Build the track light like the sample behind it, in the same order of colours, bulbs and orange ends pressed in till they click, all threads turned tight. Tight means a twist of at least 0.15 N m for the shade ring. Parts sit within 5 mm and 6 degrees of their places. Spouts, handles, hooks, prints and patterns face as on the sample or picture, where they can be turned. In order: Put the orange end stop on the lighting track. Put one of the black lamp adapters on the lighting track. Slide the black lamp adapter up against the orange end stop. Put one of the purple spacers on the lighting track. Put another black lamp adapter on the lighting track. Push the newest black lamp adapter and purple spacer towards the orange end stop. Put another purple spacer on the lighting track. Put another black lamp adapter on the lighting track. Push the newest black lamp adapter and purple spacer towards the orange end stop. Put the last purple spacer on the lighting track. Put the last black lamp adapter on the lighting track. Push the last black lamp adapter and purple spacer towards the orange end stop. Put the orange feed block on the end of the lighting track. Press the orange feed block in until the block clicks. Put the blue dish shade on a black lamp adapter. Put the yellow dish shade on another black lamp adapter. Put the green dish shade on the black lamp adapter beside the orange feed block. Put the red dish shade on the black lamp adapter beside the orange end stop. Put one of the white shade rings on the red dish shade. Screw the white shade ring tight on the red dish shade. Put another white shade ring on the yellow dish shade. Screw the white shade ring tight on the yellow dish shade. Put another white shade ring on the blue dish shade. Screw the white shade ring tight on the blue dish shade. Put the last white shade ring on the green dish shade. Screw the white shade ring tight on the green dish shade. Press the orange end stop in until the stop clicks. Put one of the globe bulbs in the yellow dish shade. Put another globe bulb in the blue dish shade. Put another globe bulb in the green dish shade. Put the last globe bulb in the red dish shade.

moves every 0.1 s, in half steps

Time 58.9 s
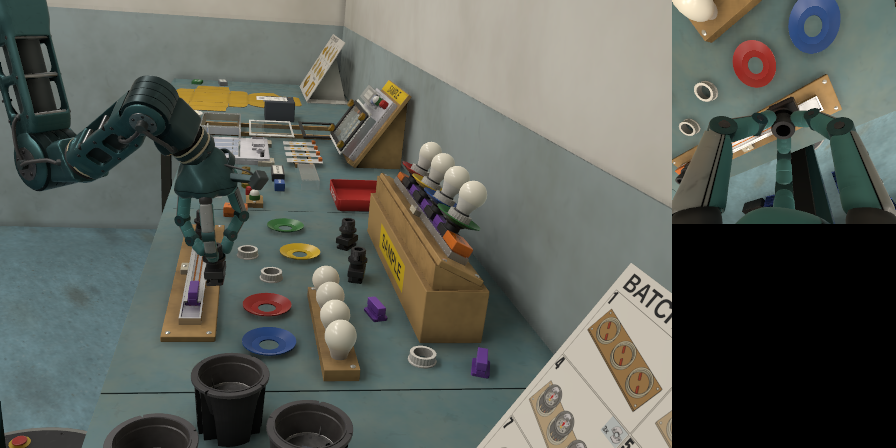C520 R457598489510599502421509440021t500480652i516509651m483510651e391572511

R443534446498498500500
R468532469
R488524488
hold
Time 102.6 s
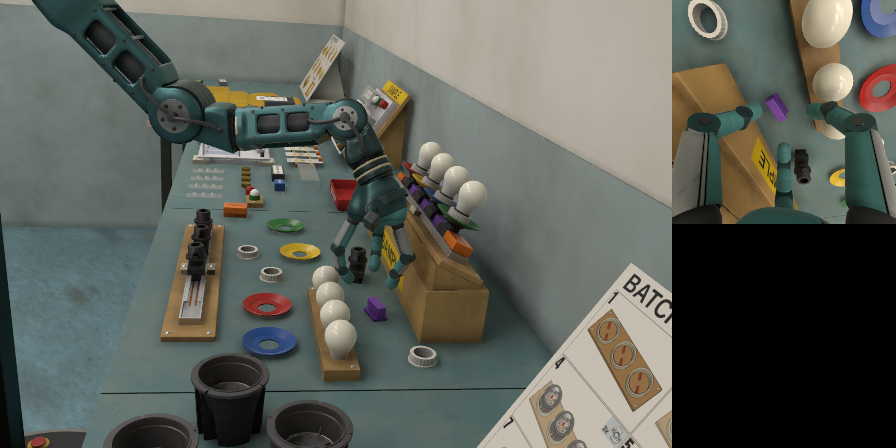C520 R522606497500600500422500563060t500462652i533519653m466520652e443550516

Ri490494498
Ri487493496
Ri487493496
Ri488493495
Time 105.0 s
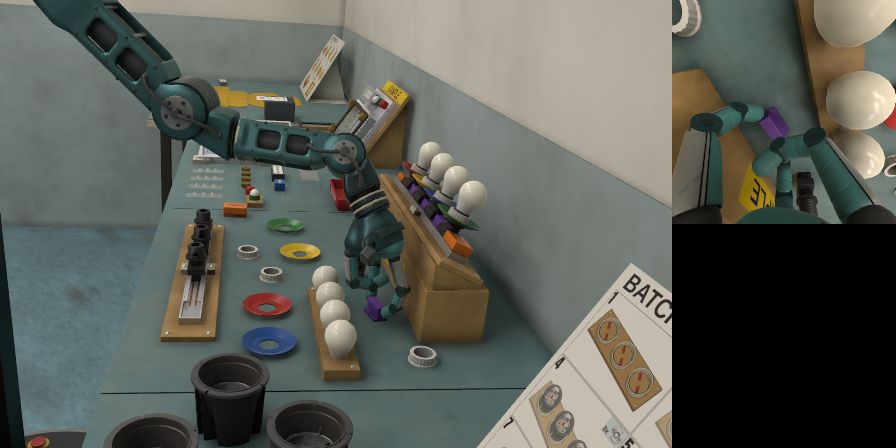C520 R522620497500600500423500563048t500463650i481489603m467519652e444549516

Rt500514497i501501496
Rt500519496
Rt500518496m503498500
Rt500518494i500500499m509495498
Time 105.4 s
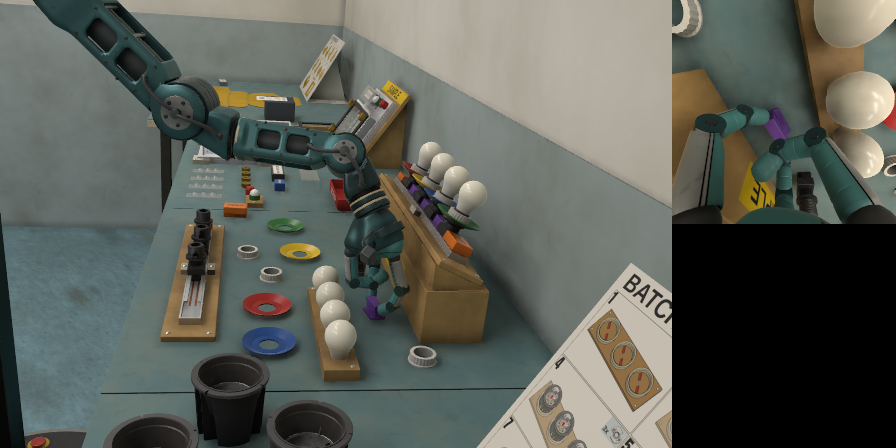C520 R522619497500600500422500563040t500473647i482489599m468518654e444549516

Rt500518494m512493497
Rt500517494
Rt500514494
Rt500510495
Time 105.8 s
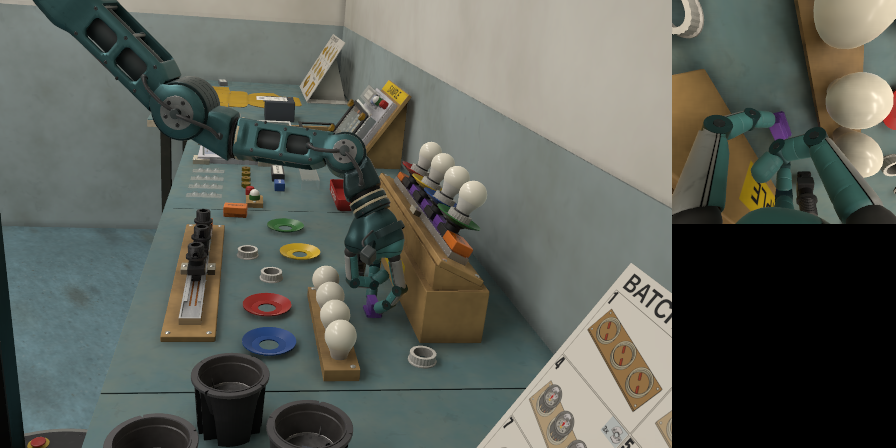C520 R522619497500600500423500563039t500479647i482489599m464521655e444549516

hold
hold
R498486502
R498464502
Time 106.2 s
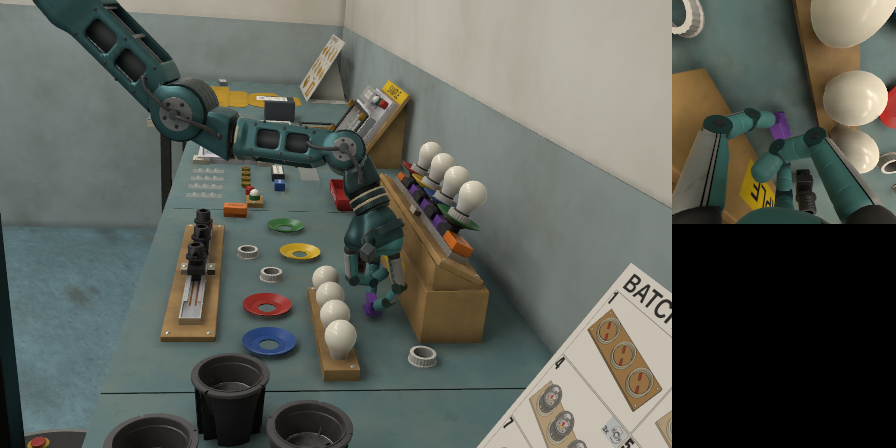C520 R522617497500600500423500563039t500479647i481489599m464521655e444549516

R500432500
R493414495
R472412480500504500500
R449424463500510502500
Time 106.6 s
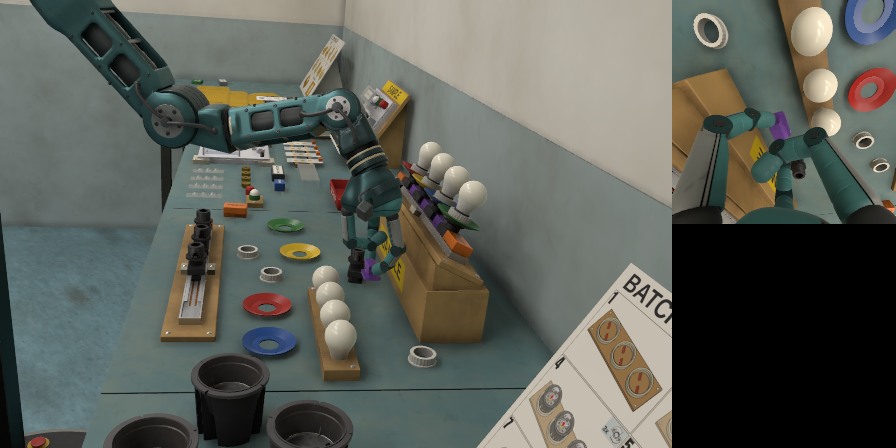C520 R518600494501600500424501565039t500479647i481489599m464521655e441552515

R425446445500514502500
R408466433500514502500
R397486427500514502500
R395496425500516502500
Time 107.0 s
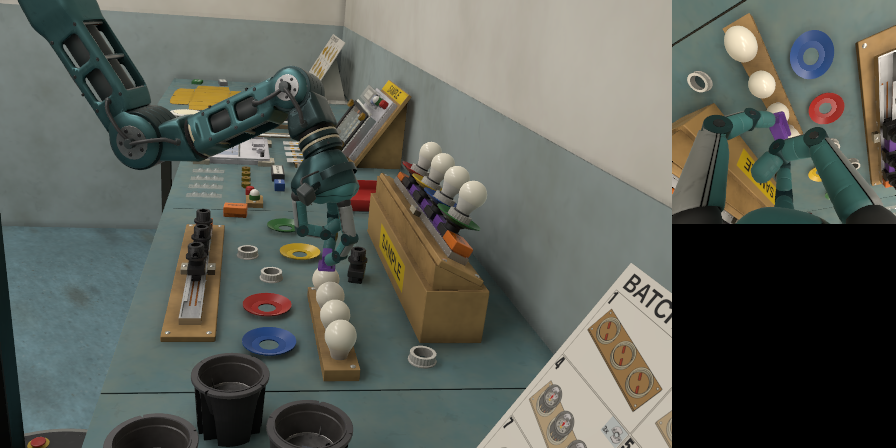C520 R498594481500600499431501572039t500479647i481489599m464521655e429560511

R395500425500516502500
R397502425500516502500
R399508427500514500500
R399516427500514500500
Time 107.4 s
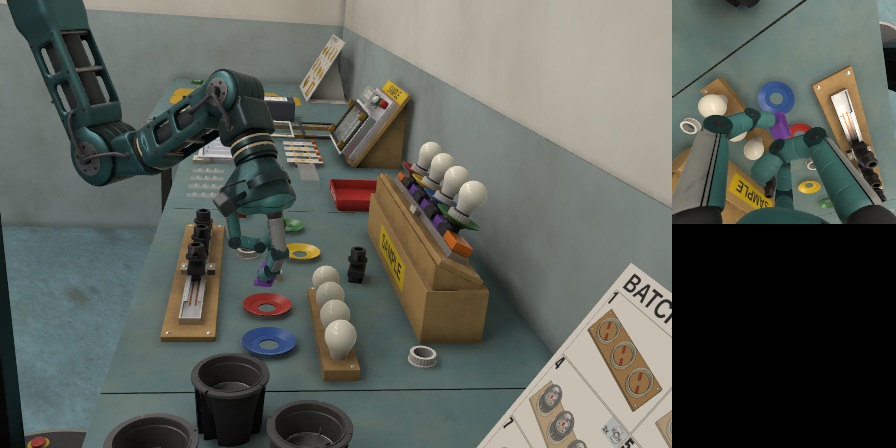C520 R476594466501600500439501580039t500479647i481489599m464521655e415567507

R404536432500516502500
R417556442500514502500
R445570460500510502500
R469570477500506502500
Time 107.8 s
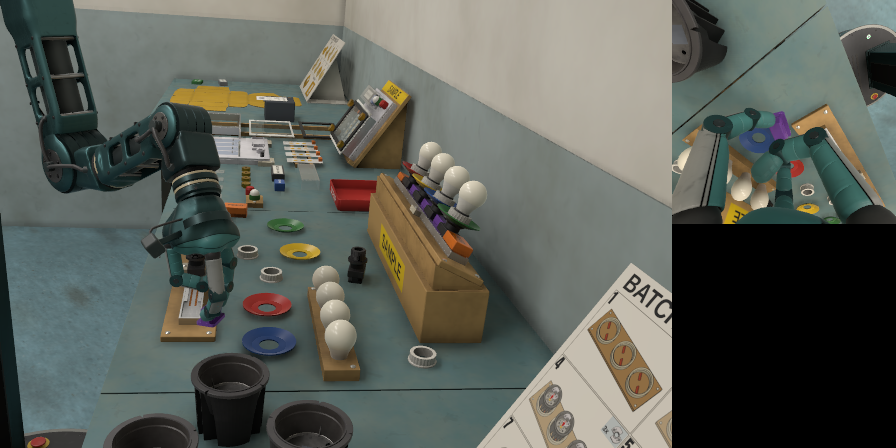C520 R461606455500600500447500585039t500479647i481489599m464521655e403571507

R487552490498504500500
R496530497498502500500
R500512500
hold
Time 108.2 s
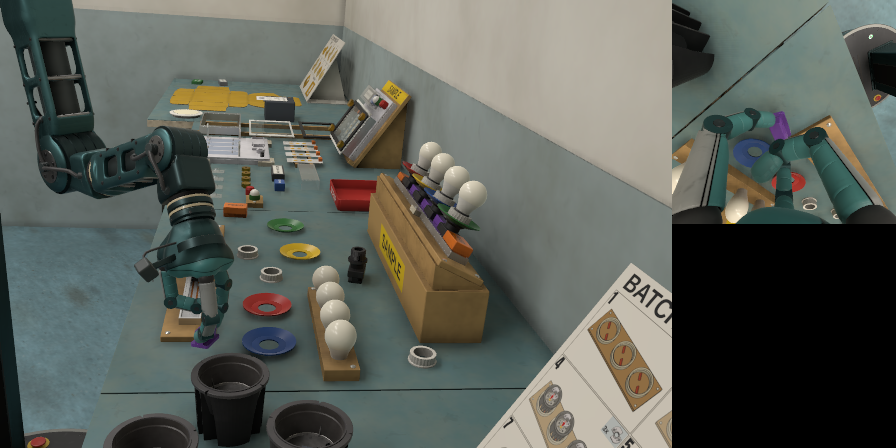C520 R460612454500600500448500585039t500479647i481489599m464521655e401572509

hold
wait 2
R500516500
R500530500
R498534500
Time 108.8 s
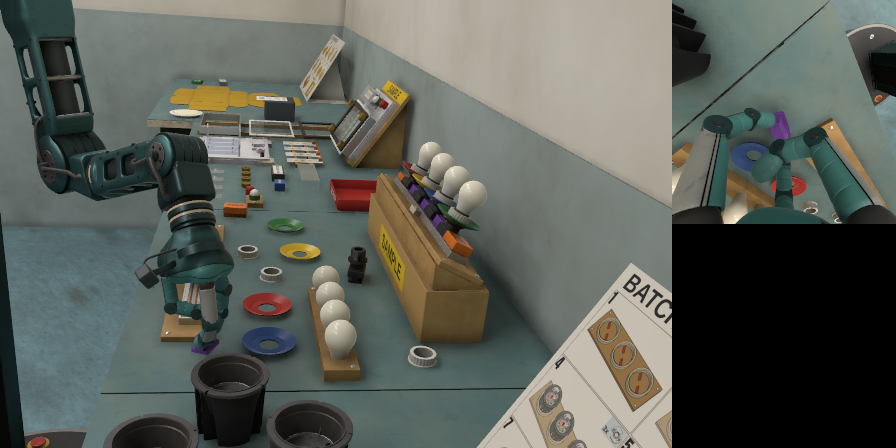C520 R460615454500600500448500585039t500479647i481489599m464521655e400572509

R500528500
R500516502
R500506502
hold
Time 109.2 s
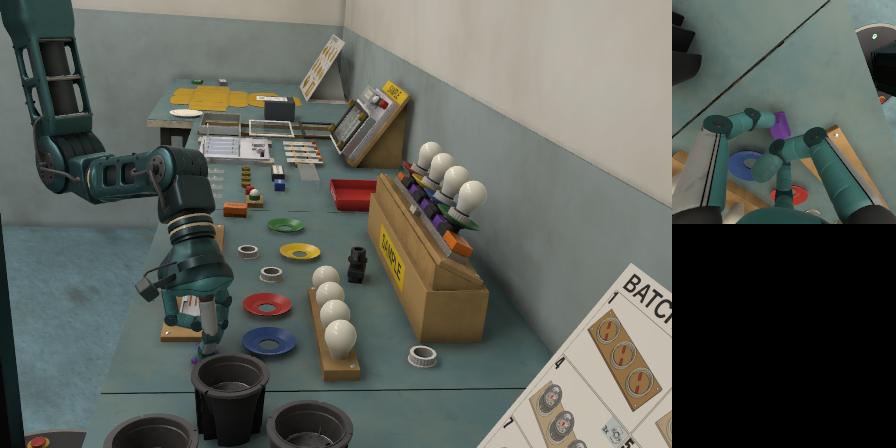C520 R460619454500600499448500585039t500479647i481489599m464521655e400572510

hold
Rt500489501m498501498
Rt500491499m495503497
Rt500491499
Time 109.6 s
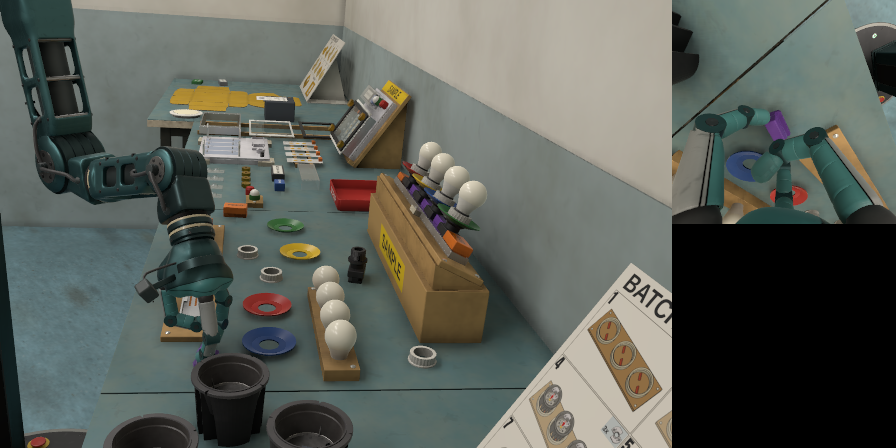C520 R460619454500600500448500585046t500471647i481489599m462522653e399573510

Rt500492499m498501498
Rt500496499m503498500
Rt500499499
Rt500503499m504498501
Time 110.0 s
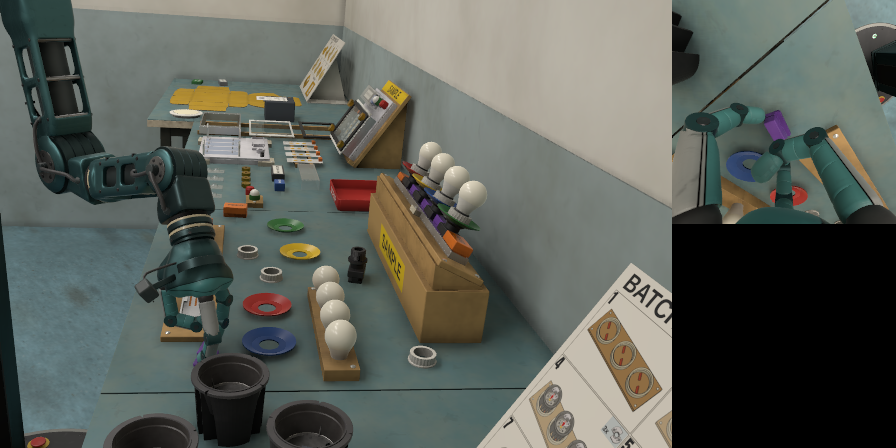C520 R460619454500600500448500585048t500467646i481489599m463521652e399573510

Rt500503499
hold
hold
R500488500
R500476500
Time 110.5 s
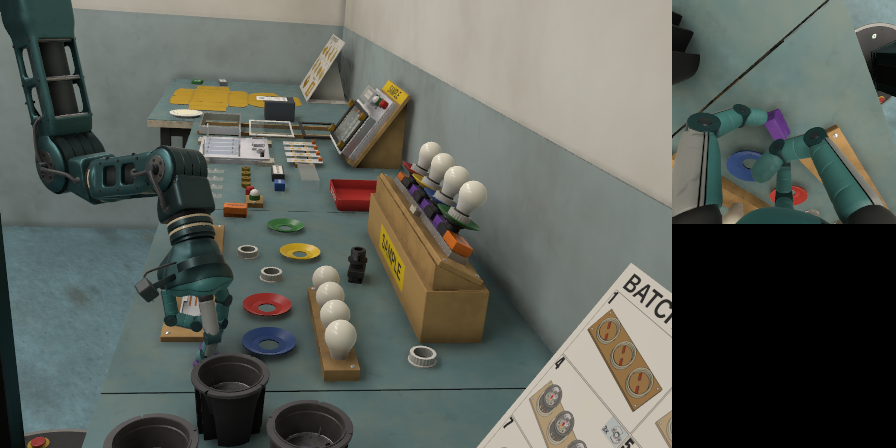C520 R460619454500600500448500585045t500469645i481489599m465520653e400572510

R500470500
R500474500
R500484500
R500494500
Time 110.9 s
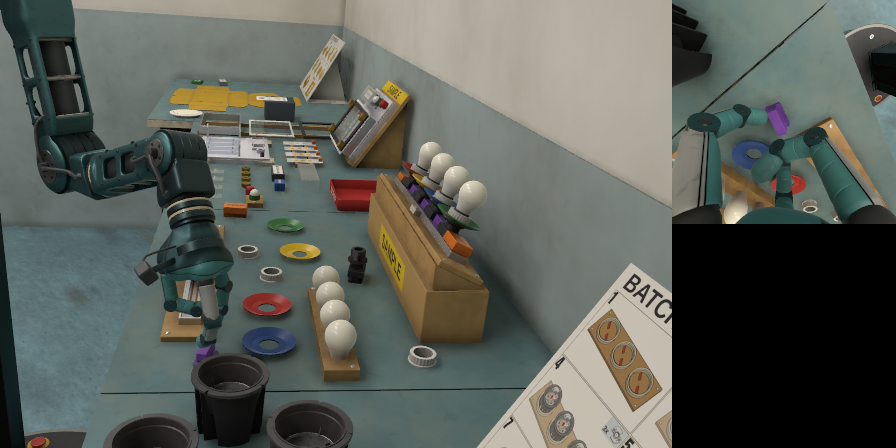C520 R460613454500600500448500585045t500470645i481489599m465520653e400572509

hold
hold
hold
R516496502500512500500t500463507i534520549m505497500
R527494506500522500500t500468508i543525554m510494500
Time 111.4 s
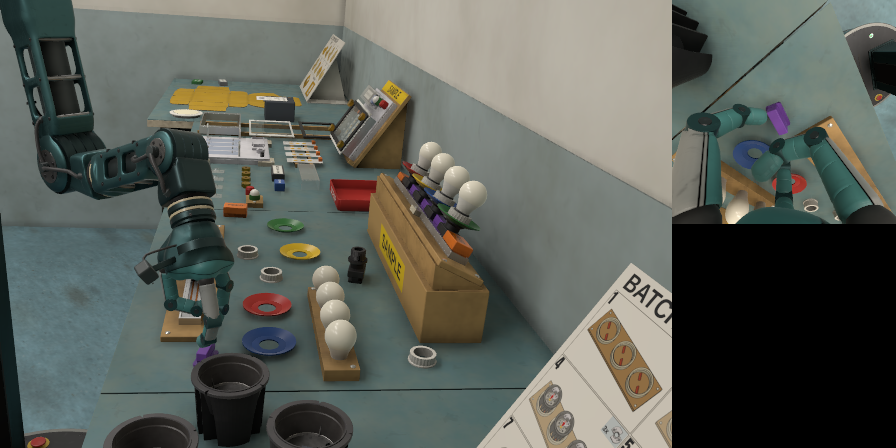C520 R461613455500600500450500587047t500464647i483490607m465520653e401572509

R527498508500518500500t500474505m510494500
R520504505500510500500t500492500m505497500
R510504503500506500500t500495500m503498500
Rt500498500
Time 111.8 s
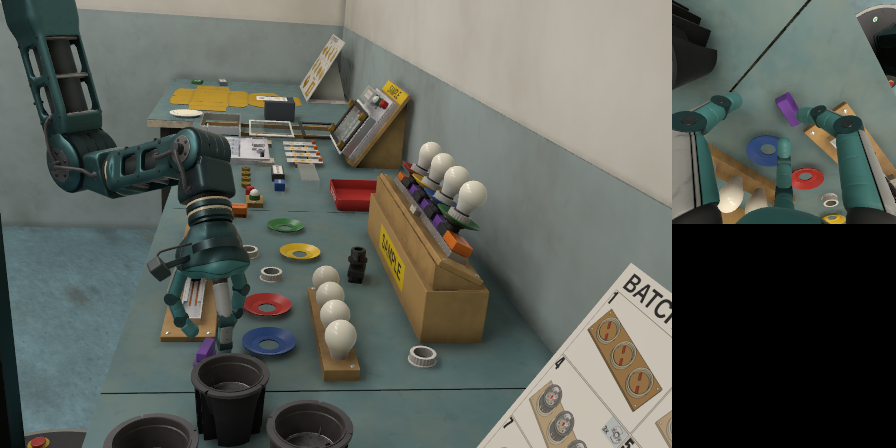C520 R465613456500600500459500591064t500436653i523514653m474515653e405571508

Rt500505500
Rt500512500
Rt500516500
Rt500513500
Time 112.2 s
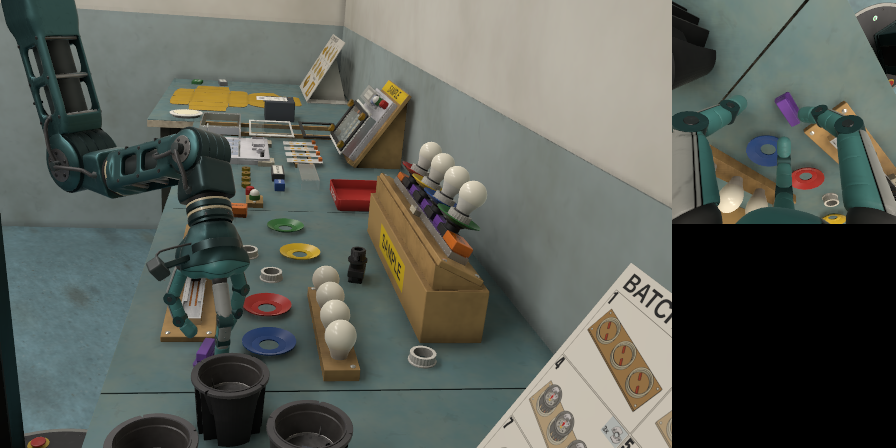C520 R465613456500600500459500591057t500446653i524514653m475514653e405571508

Rt500511500
R500500500t500512500
Rt500513500
Rt500513500
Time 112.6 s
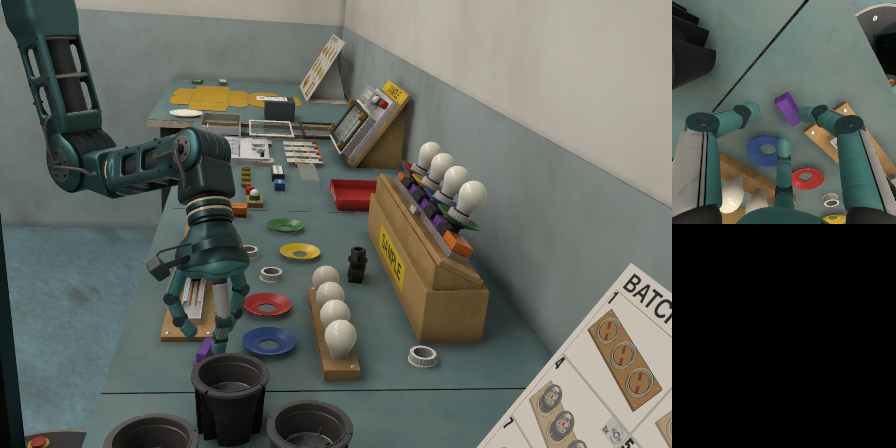C520 R465613456500600500459500591047t500461653i524514653m475514653e405571508

Rt500503499i498499499m503498499
Rt500508497i489494495m511493495
R500506500t500505500i501500500m500500499
R500520500t500510498i493496497m507496497
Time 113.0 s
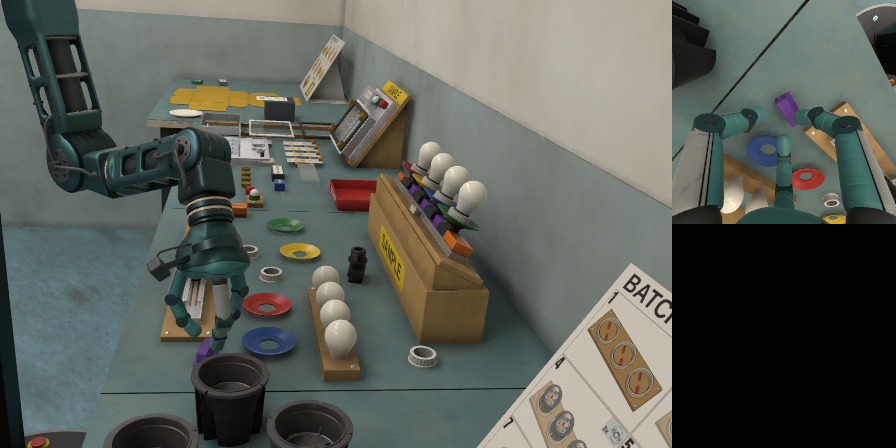C520 R465614456500600500459500591032t500470651i518511650m482511650e405571508

R498528500502500498500t500514496i487492494m513493494
R498528500t500499500i504502501m495503502
R500520500t500495502
Ri515509506m488507505
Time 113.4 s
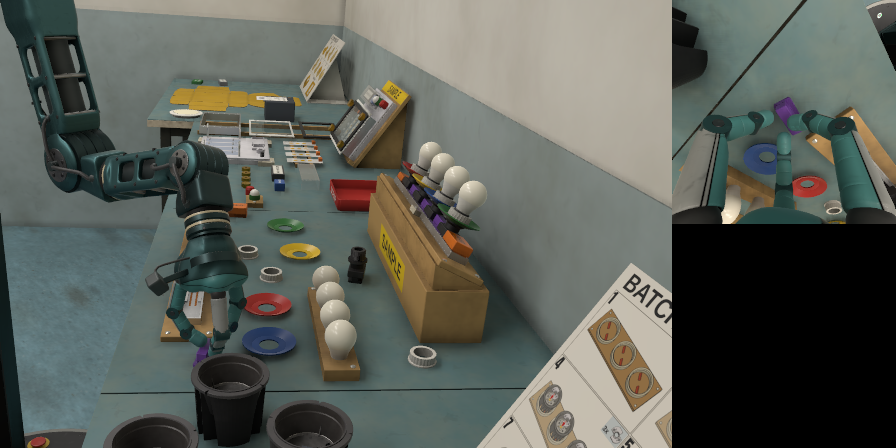C520 R465618455501600500459500591024t500475651i512507646m481511651e404571508

Ri517510508
R498512502i519511508
Ri521512509
Rt500505500i507504507m505497500
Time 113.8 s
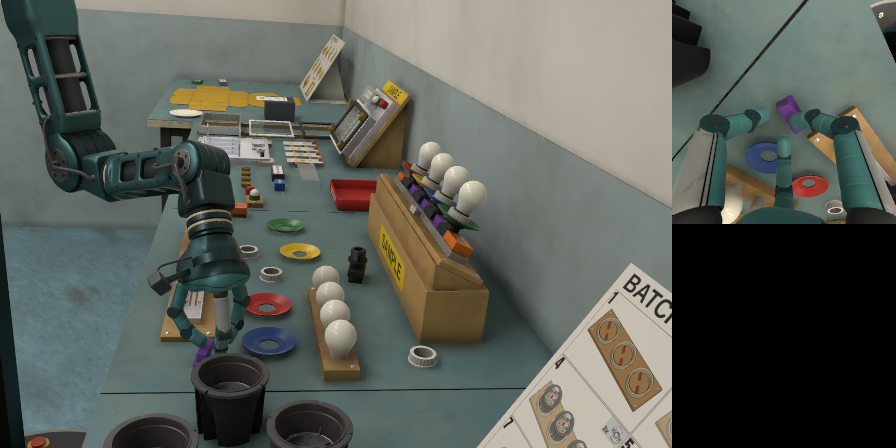C520 R466618455501600500459501591032t500472652i515509647m476514652e404571508

Rt500511500i500500506m509495500
Rt500512500i498499505m510494500
Rt500502499i504502504m504498499
Rt500505497i498499501m508495496
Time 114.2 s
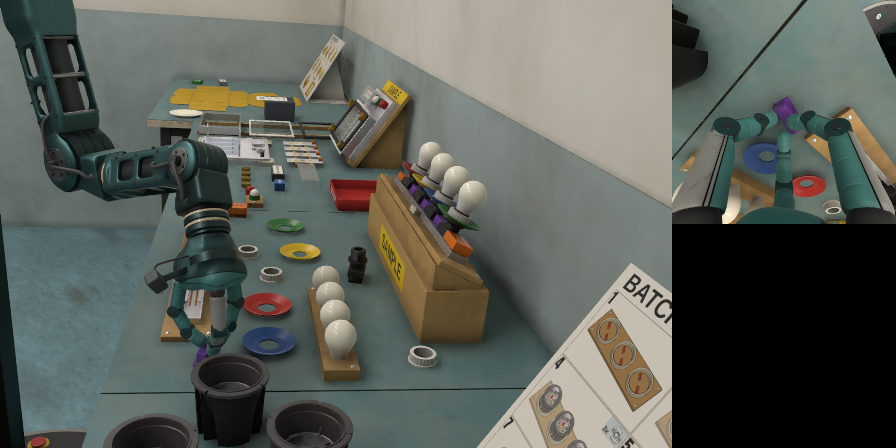C520 R465617455501600500459500591015t500482652i510506648m484509652e404571508

Rt500509496i494497499m512493494
Ri493496499
hold
hold
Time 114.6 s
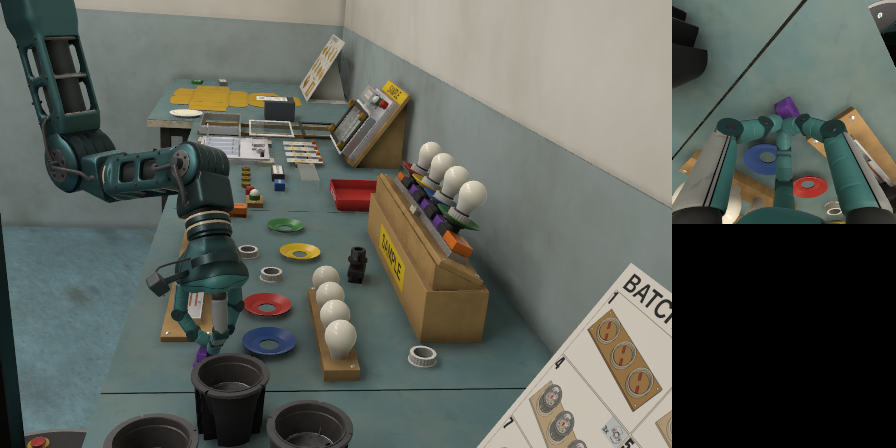C520 R465618455501600500459500591000t500490649i504502645m492505649e404571508

Rt500503499i499499501m506497497
R498502502500498502500
R497490504
R491476519500494498500t500503499i498499501
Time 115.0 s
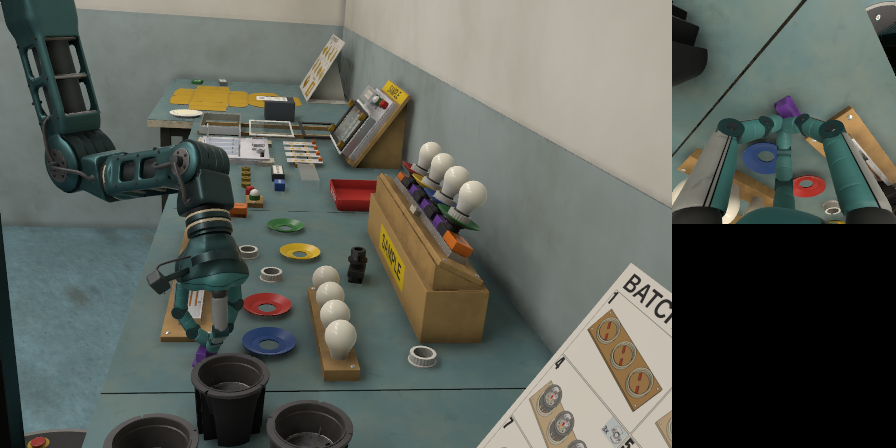C520 R465617456500600500458500591000t500490649i505503647m492505649e404571508

R480460544501488494500m506496497
R468460568501482492500t500495503i508505505m495503503
R474476553501486494500
R491492523m495503503
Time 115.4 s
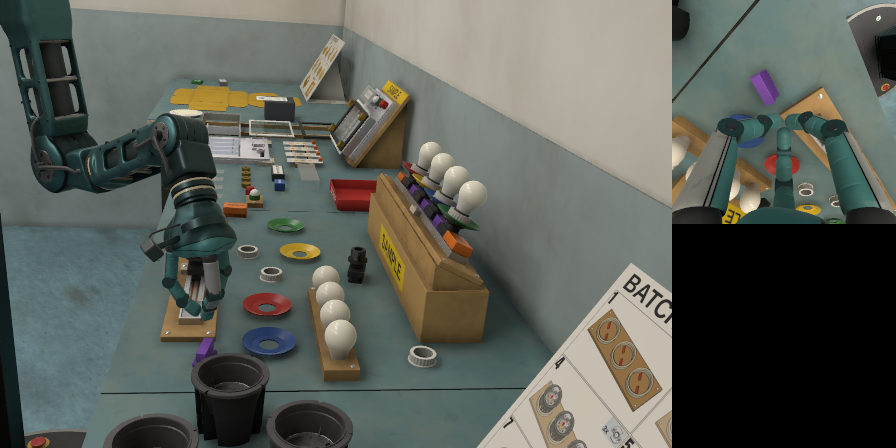C520 R460610467505600500450502586010t500486652i511506651m489507651e396574515

R502500502i504502502
hold
hold
hold
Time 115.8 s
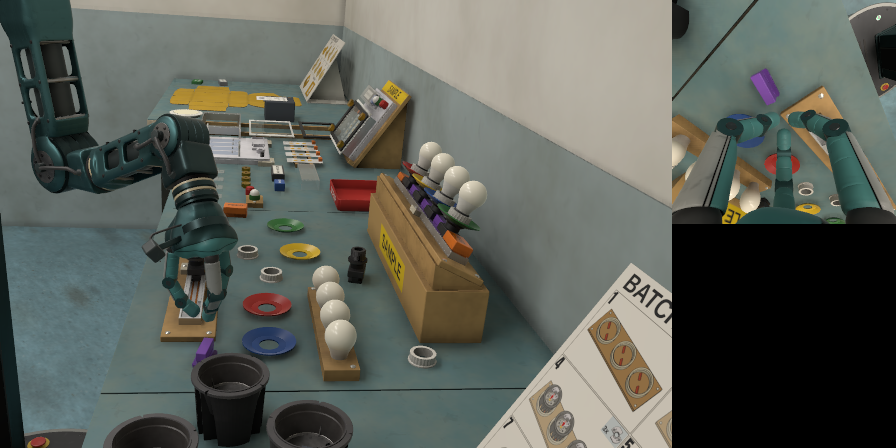C520 R461610467505600501450502586013t500485652i513507652m487508652e396574515

R504494488500502502500t500499500i501501500m499501500
R512494471499506504500t500493500i506503500m494503500
R520504454499510506500t500487500i511506500m489506500
R524516447499510508500i510506500m490506500
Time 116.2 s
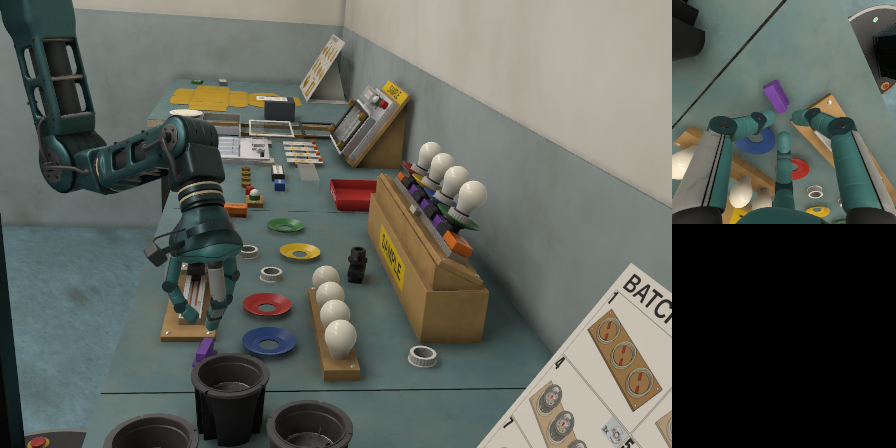C520 R463611460502600500454500589029t500476652i519511652m481511652e401572511

R516518460
R507514481
R501508494
hold
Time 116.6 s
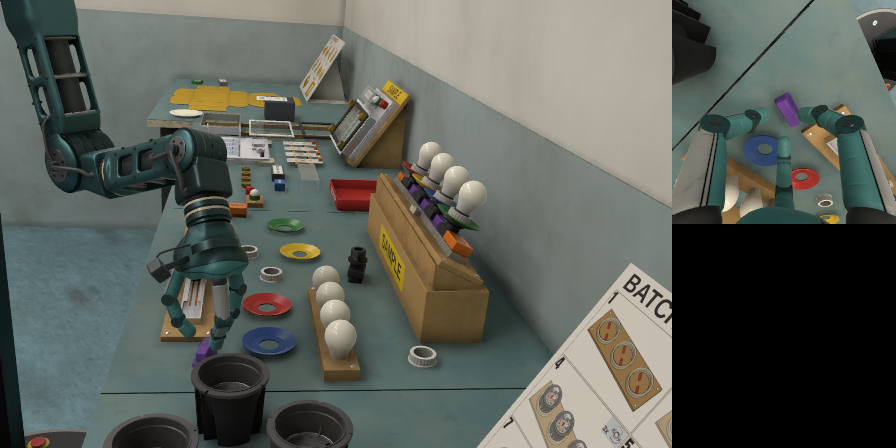C520 R465613456500600500455500589039t500472652i524514652m476514652e404571508

hold
hold
R502500500500502500500
hold
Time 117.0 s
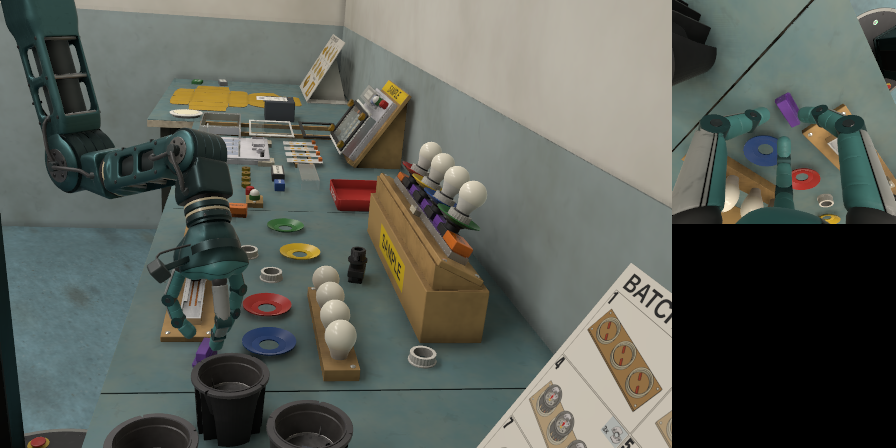C520 R465613456500600500456500590039t500472652i524514652m476514652e404571508

R500500502500500500500
hold
R500502500
R500512500500502500500
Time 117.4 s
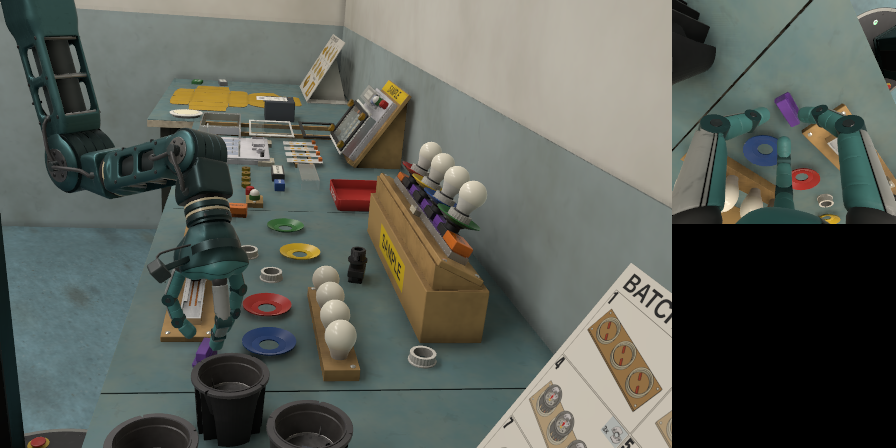C520 R465614456500600500456500590039t500472652i524514652m476514652e404571508

R500524500
R500528502500502500500
R500524502
R500516502
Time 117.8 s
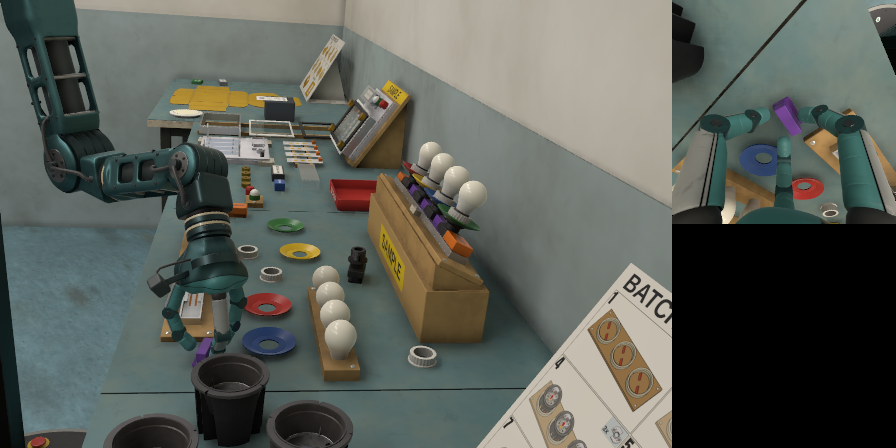C520 R465619456500600500457500590039t500472652i524514652m476514652e404571509

hold
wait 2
Rt500505500i496497500m505497500
Rt500511500i491495500m510494500
Rt500512500i490494500m510494500
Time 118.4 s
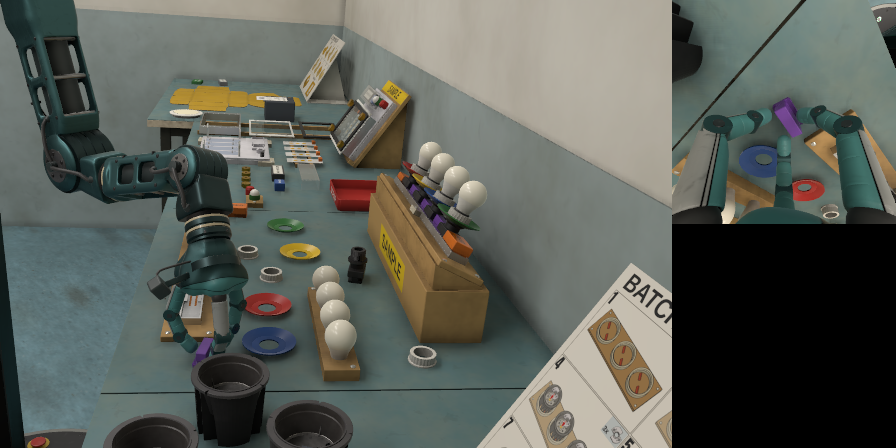C520 R465619456500600500457500590031t500476652i521512652m479512653e403571509

Rt500502499i497498499m503498499
Rt500505498i492496497m507496497
Rt500507496i488493494m511494494
R500492500t500509496i487493494m512493494
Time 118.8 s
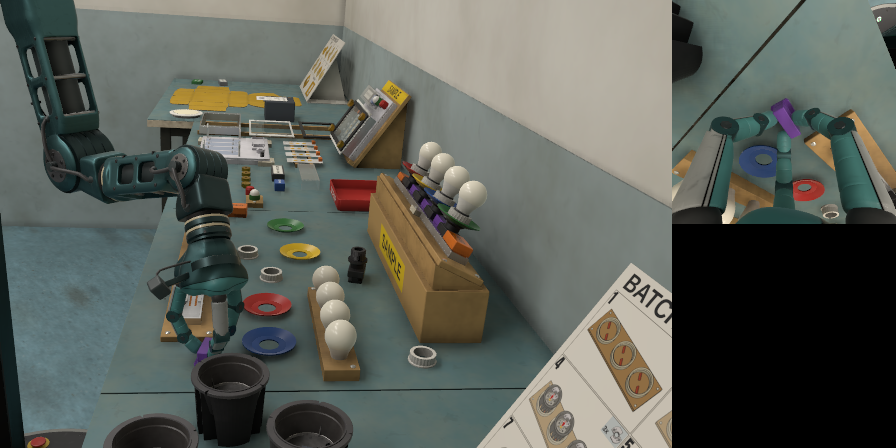C520 R465619456500600500457500590019t500483651i517510652m486508651e403571509

R498482502
R492468517500496498500
R482460542501488494500t500505498
R470460571499482492500
